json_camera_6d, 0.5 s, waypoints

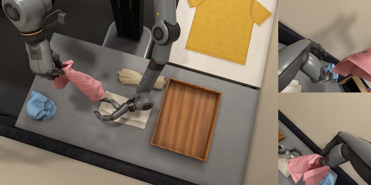R -266 -72 689, 10 22 97, -5 98 -21, 0, tips 17 35 125, 24 51 125, 6 50 126, -13 48 121. L -188 68 995, -93 -35 11, 37 -91 19, 50, tips 17 -13 123, 27 -80 124, 6 -80 124, -16 -80 121. Base. Camera 1165, 0 -20 -98
{"right": {"position": [-0.266, -0.072, 0.689], "rotation": [0.994, 0.027, -0.109, -0.050, 0.976, -0.211], "gripper": 0.000, "thumb": [0.017, 0.035, 0.125], "index": [0.024, 0.051, 0.125], "middle": [0.006, 0.050, 0.126], "ring": [-0.013, 0.048, 0.121]}, "left": {"position": [-0.188, 0.068, 0.995], "rotation": [-0.038, -0.214, -0.976, 0.371, -0.910, 0.186], "gripper": 0.050, "thumb": [0.017, -0.013, 0.123], "index": [0.027, -0.080, 0.124], "middle": [0.006, -0.080, 0.124], "ring": [-0.016, -0.080, 0.121]}, "base": [0.000, 0.000, 0.000]}

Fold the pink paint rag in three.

{"right": {"position": [-0.266, -0.072, 0.689], "rotation": [0.994, 0.027, -0.109, -0.050, 0.976, -0.211], "gripper": 0.000, "thumb": [0.020, 0.065, 0.112], "index": [0.022, 0.033, 0.117], "middle": [0.006, 0.039, 0.120], "ring": [-0.013, 0.048, 0.121]}, "left": {"position": [-0.216, 0.042, 0.996], "rotation": [-0.037, -0.215, -0.976, 0.371, -0.910, 0.186], "gripper": 0.045, "thumb": [0.017, -0.015, 0.123], "index": [0.027, -0.077, 0.124], "middle": [0.006, -0.078, 0.124], "ring": [-0.016, -0.078, 0.121]}, "base": [0.000, 0.000, 0.000]}
